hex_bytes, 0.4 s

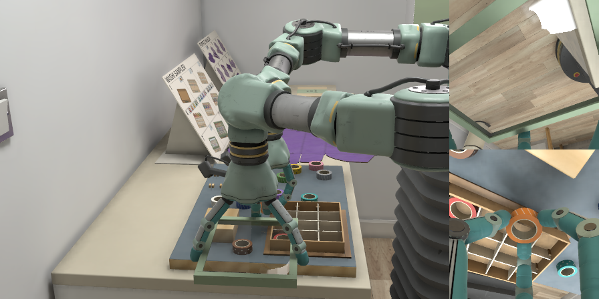R 76 495 1100, 0 100 0, 20 0 98, 34, tips 0 -25 146, 22 12 146, -21 12 146. L 28 444 823, 0 100 0, 14 0 99, 142, tips 0 93 139, 82 -47 139, -83 -47 138. Base. Camera 578, -1 32 95, 100 4 0

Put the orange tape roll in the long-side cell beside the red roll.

69970B8307FA7FDB70DCF80080080080080080080080080080080080080080080000080080080080080080081280880A800800800
